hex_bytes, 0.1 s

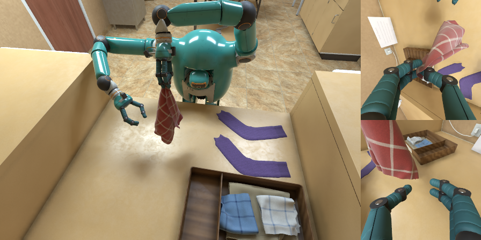R -227 676 580, 66 54 -52, -61 0 -79, 36, tips 0 -27 146, 12 26 147, -12 26 147. L -74 458 562, 1 82 -58, 33 54 77, 0, tips 0 2 143, 12 -5 145, -12 -6 145. Base. Camera 878, -4 77 64, 100 5 0

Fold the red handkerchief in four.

80E8058078247EC7F7B618008008008008008008008008007EB8127F87F7804866FFF800800800800800800800800800800800800
